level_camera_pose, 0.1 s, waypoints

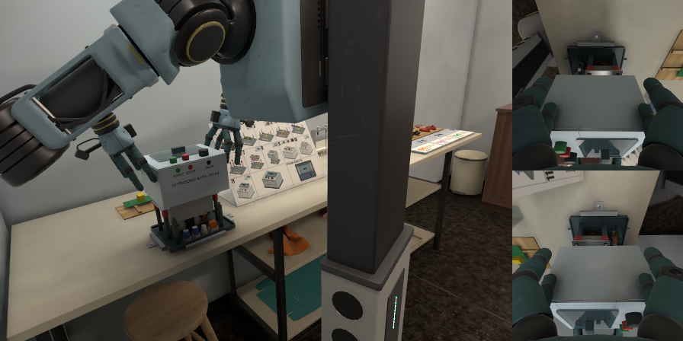R -121 251 889, -27 94 -20, 59 0 -81, 109, tips 19 -63 131, 19 63 131, -19 63 131, -19 -63 131. L -317 249 747, 27 94 20, -59 0 81, 109, tips 19 63 131, 19 -63 131, -19 -63 131, -19 63 131. Base. Camera 453, -2 32 95, 100 7 0
R470563472473594480559500419109t500500500i500500500m500500500r500500500 L421562437527594520441500581109t500500500i500500500m500500500r500500500 B500500500

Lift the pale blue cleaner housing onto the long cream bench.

R474562475472594479560500420110r500501500 L427562440527594520440500580109m500499499r500502499 B500500501
